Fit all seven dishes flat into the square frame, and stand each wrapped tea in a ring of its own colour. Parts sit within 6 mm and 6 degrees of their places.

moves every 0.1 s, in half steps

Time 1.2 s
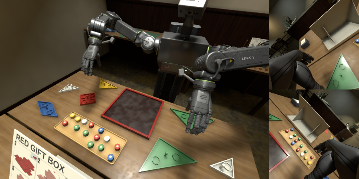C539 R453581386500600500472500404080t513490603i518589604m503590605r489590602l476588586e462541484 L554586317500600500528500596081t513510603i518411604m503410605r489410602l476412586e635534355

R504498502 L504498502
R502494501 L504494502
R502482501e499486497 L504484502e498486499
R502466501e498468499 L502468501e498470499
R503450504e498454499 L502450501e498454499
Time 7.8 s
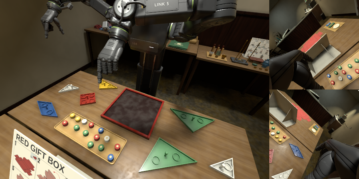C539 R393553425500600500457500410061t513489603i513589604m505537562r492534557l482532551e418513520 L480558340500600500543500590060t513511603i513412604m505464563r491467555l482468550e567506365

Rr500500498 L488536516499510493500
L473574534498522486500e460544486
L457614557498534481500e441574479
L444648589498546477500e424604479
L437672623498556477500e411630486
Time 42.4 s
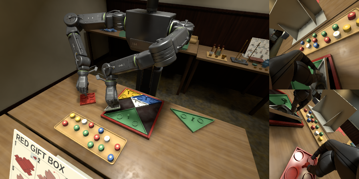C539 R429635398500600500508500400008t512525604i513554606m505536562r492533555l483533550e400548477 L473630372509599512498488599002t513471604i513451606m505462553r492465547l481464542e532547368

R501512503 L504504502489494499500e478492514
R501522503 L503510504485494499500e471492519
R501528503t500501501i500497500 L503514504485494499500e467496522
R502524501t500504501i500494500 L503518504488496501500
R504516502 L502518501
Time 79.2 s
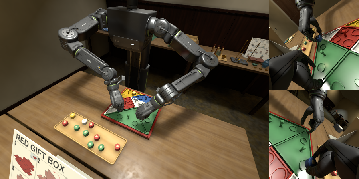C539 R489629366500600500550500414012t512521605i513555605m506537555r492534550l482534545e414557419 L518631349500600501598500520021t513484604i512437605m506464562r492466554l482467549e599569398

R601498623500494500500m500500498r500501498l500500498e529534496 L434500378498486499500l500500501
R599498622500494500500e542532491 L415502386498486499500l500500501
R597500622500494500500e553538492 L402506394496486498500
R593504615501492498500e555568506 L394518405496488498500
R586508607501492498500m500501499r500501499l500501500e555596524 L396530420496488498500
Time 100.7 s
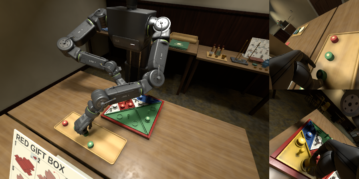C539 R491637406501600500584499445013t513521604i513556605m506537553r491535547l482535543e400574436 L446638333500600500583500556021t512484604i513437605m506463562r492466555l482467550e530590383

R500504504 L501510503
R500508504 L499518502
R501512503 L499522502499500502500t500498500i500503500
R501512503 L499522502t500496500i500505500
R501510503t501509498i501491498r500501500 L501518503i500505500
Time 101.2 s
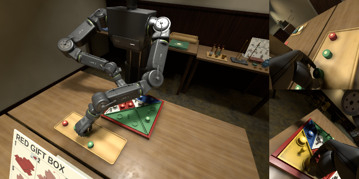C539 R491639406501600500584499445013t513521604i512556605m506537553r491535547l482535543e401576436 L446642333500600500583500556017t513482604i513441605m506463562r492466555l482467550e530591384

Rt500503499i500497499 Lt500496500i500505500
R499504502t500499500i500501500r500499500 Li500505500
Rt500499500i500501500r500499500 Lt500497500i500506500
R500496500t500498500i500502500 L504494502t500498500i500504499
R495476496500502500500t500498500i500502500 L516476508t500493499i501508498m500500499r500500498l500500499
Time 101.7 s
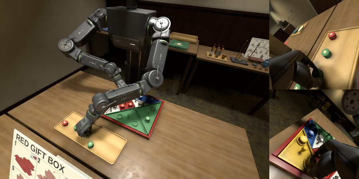C539 R490639406501600500584499445016t513519604i512558605m506537553r491535547l482535543e401576437 L447643333500600500583500556014t512481604i512445606m506463562r492466555l482467550e529591385

R487458485500506500500t500496500i500504500 L532454517t501488497i502511496m500500497l500500498
R465452461500516500500t500497500i500504500m500499503r500500502l500500501 L561434534r500500497
R445458438500524500500m500500505r500499503l500498505e471456500 L592428548t501486497i502512497m500500497l501500498
R423474415499532502500m500500505r500501504l500499503 L617444560t501487497m500500497r500500498l501500498
R409488397499536502500m500500505r500500505l501498503 L632466567r500500498
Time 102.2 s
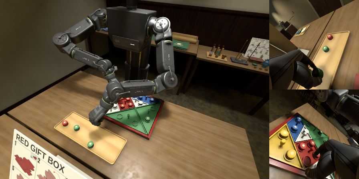C539 R481631396500600500576500435021t512516604i512563605m506537558r491534550l481533546e396569437 L461631341499600499582501557012t513479604i513445606m506463558r492466552l483467547e549593385

R400496388500538500500m500500504l501499502 L637486570i502513496m500500497r500500498l500500498e646488532
R397498387500538500500r500499503l501499502 L639494571e647474539
R395498386499538502500m500500502r500500502 L639498571m500500498r499500498l500500498e647458545
R397498387499538502500l500500501 L640500573m500500498r499500498l500499498
R398498385499540502500r500500501l500500501 L640500573
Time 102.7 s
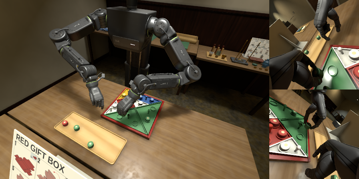C539 R456631367500600501551501414021t512516604i512563605m506537562r492534555l482532549e393563437 L495629358499600499582501557012t513479604i513445606m506463554r492466549l482467544e583586395

R397502387497540501500e518488475 L640500573
R400512388497538501500 L641500572501500498500m500499499r500499499l500499499
R404522394497536501500l500501501 L639500571
R421530414499532502500 L634504568
R440532436499526502500 L621512567
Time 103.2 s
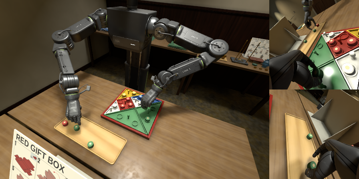C539 R436635344500600501525501403021t512516604i512563605m506537562r492534555l482533550e399563430 L527630372500600498582501557013t513479604i513445606m506462553r492466548l482465543e608554404

R464524463 L596528559r500499499
R484514483497508501500 L569538546
L542534529
L522522515
R501500503
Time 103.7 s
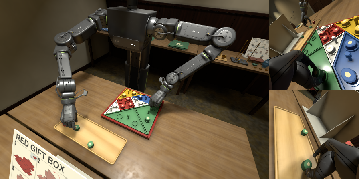C539 R433637340500600500520500402021t512516604i512563605m506537562r492534555l482533550e403566428 L538637379500600499582501557013t513479604i513445606m506462553r492465547l482465543e609539403

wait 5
R498498504
hold
hold
R498498504
hold
hold
Lt502488497r500499500
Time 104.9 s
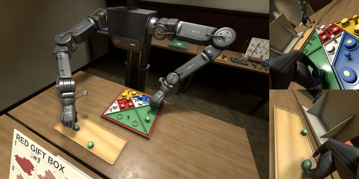C539 R432638340500600500520500402021t512516604i512563605m506537562r492534555l482533550e403566428 L538637379500600500582500557013t513479604i513445606m506462553r492465547l482465543e609539403

R498500504 L499500502
R498506504 L498502504
R498514504 L498506504
R500522504 L501510503
R500524504t500504500i500495500 L501510503
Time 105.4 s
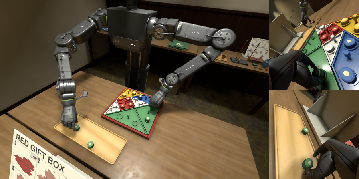C539 R432640340500600500520500402021t512516604i512563605m506537562r492534555l482533550e404567428 L538638380500600500582500557013t513479604i513445605m506462553r492464547l482465543e609541403

R498522504 L501508503
R499514502t500504500i500495500 L498506504t501494499i501506499
Rt500504500i500495500 Lt499500500i500501500
Ri500495500 Lt500501500i500499500
Rt500499500i500499500 L501498503t500502500i500499500
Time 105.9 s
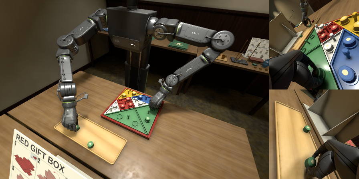C539 R432643340500600500520500402014t512520604i512557605m506537562r492534555l482533550e406569428 L538640380500600500582500557015t513481605i513444606m506462553r492464547l482465543e609543403

R508486506t501504499i501495498m500500499l500500499 L499484502t500502500i500498500
R521466512t501509498i502491497m500500497r500500498l500500498 L500462500t500502500i500497500
R547450522t501512497i502489497l501500498e480468499 L491450487t500504500i500494500m500501504r500502502l500500502
R579446535t501512497m500500497r500500497l501500498e486472498 L478456463t500502500m500502506r500503503l500501503
R607458544m500500497l501500498 L462472435m500501506r500501505l500502505
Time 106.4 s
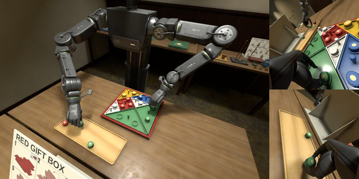C539 R440636343500600500520500402012t513521604i513555605m506537559r492534553l482533548e403565428 L537633377500600500582500557021t513484605i513438606m506463556r492466549l482466544e608537402

R621476549r500500498 L451486408500498500500m499500505r500500503l500500503
R627490549m500500497r500500498l500500498 L440494394m499500504r500500502l500500503e493662528
R634496553 L425496387r500500502e461686512
R636500554m500500497r500500498l500500498 L408496385
R630510553 L393496389499504502500r500500502l500500501
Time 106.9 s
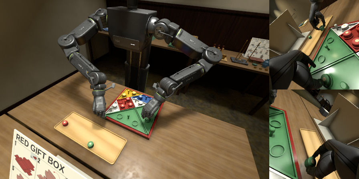C539 R469633354500600500520500402012t513521604i513556605m506537555r492534550l482533545e409568426 L523631353500600500582500558022t513485605i513437606m505464562r492466553l482467549e603568404

R613514547m500501498r500501498l500501498 L386496395r500500502
R583516535 L379496405l501501501
R553514523e536512490 L375496414
R524510514 L367496426498500499500
R508504506r500501499l500501499 L360498436
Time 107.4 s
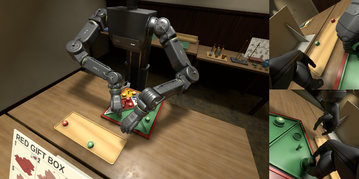C539 R487637361500600500520500402013t513521604i513556605m506538553r492534548l482534544e419573423 L497631331500600501582500557022t513485605i513437606m505464562r492466555l482467550e575587390

L353500446
L349504455
R500498504 L353516463
L367526472
L399528480
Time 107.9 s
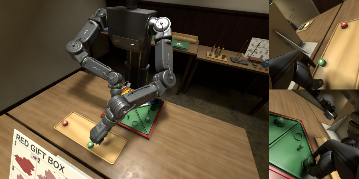C539 R487637361500600500520500402013t513521604i513556605m506538553r492535548l482535543e419574423 L465634320500600502583499556022t513485605i513437606m505464562r492466555l482468550e541588381

L433522488
L466512497
L487504500
hold
hold
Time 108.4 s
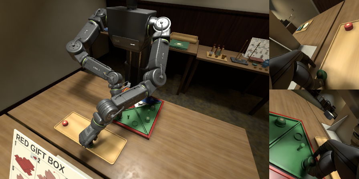C539 R487637361500600500520500402013t513521604i513556605m506538553r492535548l482535543e419574423 L457638318500600500582500557022t513485605i513437606m505464562r492466555l482468550e531587381

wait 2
R499500502
R497504501
R499508502
R499512502
R499510502 L501504503
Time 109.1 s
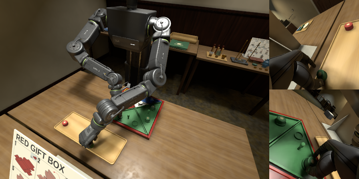C539 R487638361500600500520500402013t513521604i513556605m506538553r492535548l482535543e420574423 L457638318500600500582500557022t513485605i513437606m505464562r492466555l482468550e531587381

R499508502t501508498i501492498r500501499 L499510502
Rt500503500i500497500r500501500 L498518504
R499502502t500499500i500501500r500499500 L498524504t500497500i500505499
Rt500498500i500501500r500499500 L500522504t500495500i500507499
R499494502t500498500i500501500 L501516503
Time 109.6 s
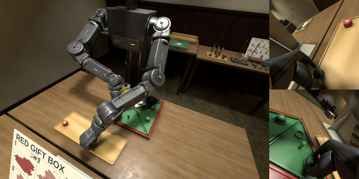C539 R487640361500600500520500402015t513520604i513557605m506538553r492535547l482535543e420575423 L457642318500600500582500557017t513482605i513441605m505464562r492466555l482468550e530587381

R496474505t500498500i500502500 L501508503t499495500i499504500
R485456508t500497500i500503500 Lt499496500i499504500
R458452518500498500500t500498500i500504500m500499502r500500501l500500501 Lt500498500i500501500
R427462527502496501500t500498500m500500505r500499503l501497503e424468524 L500494504t501494498i501506498m500500499r500500499l500500499
R392476535500494500500i500502500m500500505r500499506l500499503e402468544 L506476507t502490497i502510497m500500497r500500497l500500498
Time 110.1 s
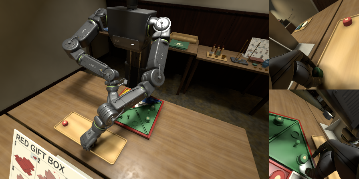C539 R480632364500600500521500402020t513517604i513562605m506537555r492535548l482534544e412571425 L457643318500600500582500557013t513479605i513443605m505464562r492466555l482468550e529587382

R368490539500494500500m500500505l501498504e393468562 L517456515t501489497i501511497
R357496531500492500500i500501500m499499504l500500504e398466571 L546446529t500488497i501511497m500500497l501500498
R356498518502492501500m499499503r500500502e412464569 L575450547m500500497r500500498l501499498
R360498496502492501500m500500502l500500502e432458554 L604468565r500500498
R364500473502494501500r500500502e452456535 L624486575t501489497m500500497r500500498l500500498
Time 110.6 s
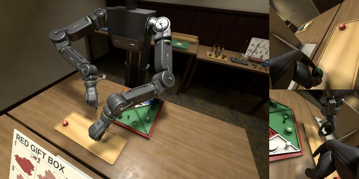C539 R449631368500600500527500404021t513516604i513563605m505536561r492534554l482533549e391563439 L468634326500600499582500557012t512478604i513444605m505464557r492466551l483467546e547591383

R367500450500494500500l500500501e474456512 L632496581
R373504433500494500500 L636500582m500500498r500500498l500500498
R381516419500494500500 L634504582
R396526417497494501500 L629508579m500499498r500499498
R423528430497496501500 L610514568
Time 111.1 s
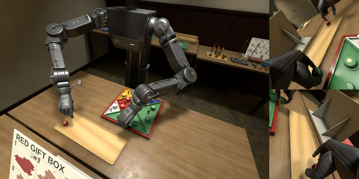C539 R424633355500600501532501405021t513516604i513563605m505537562r492534555l482533550e390557438 L495634341500600499582501557012t512478604i512444605m505464554r492466549l482467544e581589396

R447526453 L585518554
R474518476 L552516536
R490510493 L526510519m500499500r499499499l500499499
L509504509
hold
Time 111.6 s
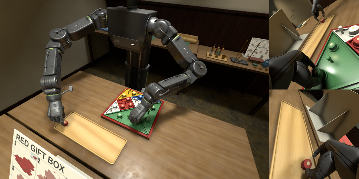C539 R414638347500600500533500406021t513516604i513563605m505537562r492534555l482533550e395562434 L509637350500600500582500557013t512478604i512444605m505462553r491465547l482466543e592583402

R501498503
hold
hold
R501504503500498500500 L501502503
R501510503 L501504503
R501520503 L500508504
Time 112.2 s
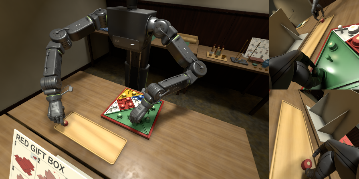C539 R415638346500600500533500406021t513516604i513563605m505537562r492534555l482533550e395563434 L510637350500600500582500557013t512478604i512444605m505462553r491465547l482466543e592583402

R501524503t500502501i500497500 L500512504
R501524503t500504501i500495500 L501512503
R501518503t500504500i500495500 L501508503t501492498i502509498l500499500
Rt500506500i500495500 L499504502t500497500i500503500l500499500
Rt500506500i500495500 L499504502t500501500i500499500l500501500
